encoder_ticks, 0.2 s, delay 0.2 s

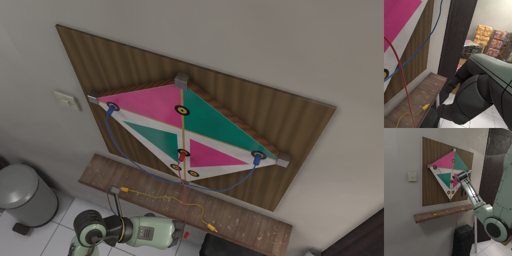R joints 7 -2 135 -46 -95 71, 487 -206 1065, 42 -22 -88, -4 -97 22, 15, tips 19 32 149, 20 81 150, 8 52 90, -13 48 80. Torso joints 725. Camera 204 -341 2106, 50 14 -85, 26 -97 0
2129,2020,3578,1525,971,2861,15,19,32,149,20,81,150,8,52,90,-13,48,80,725

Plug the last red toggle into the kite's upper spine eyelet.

2182,1963,3475,1619,1053,2940,15,19,32,149,20,80,150,8,53,89,-13,48,79,725
